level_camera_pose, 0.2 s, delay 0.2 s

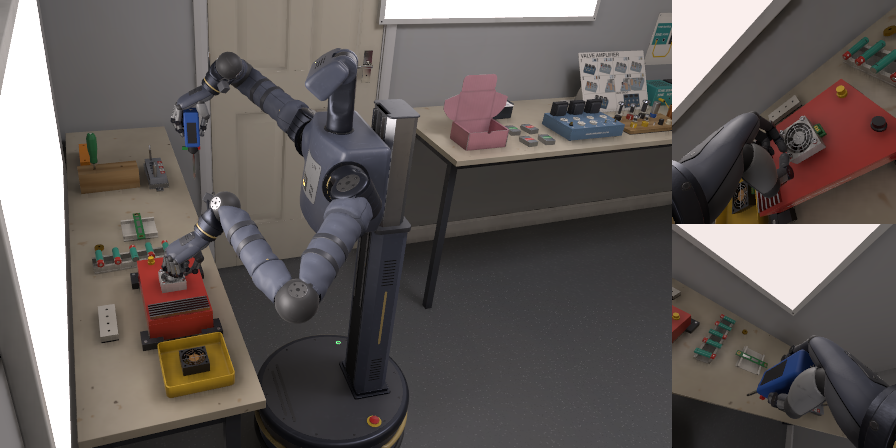R -366 719 1692, -5 100 1, -98 -4 -20, 35, tips 16 17 124, 21 67 126, 4 67 126, -12 54 120, -28 60 109. L -315 935 1283, -2 100 -2, 93 2 37, 0, tips 17 -36 107, 19 -53 108, 7 -44 67, -10 -41 59, -22 -41 54. Camera 1041, 4 51 86, 100 -7 0
R408680673495600501402496480035t500500500i500500500m500500500r500500500l500500500 L421734571498600498593502537000t500500500i500500500m500500500r500500500l500500500

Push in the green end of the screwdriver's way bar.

R409679673495600501402496480020t501541486i499474490m501483493r501499500 L422721568492599513592502538026t498522503i496474499m500502504r500501505l500502503
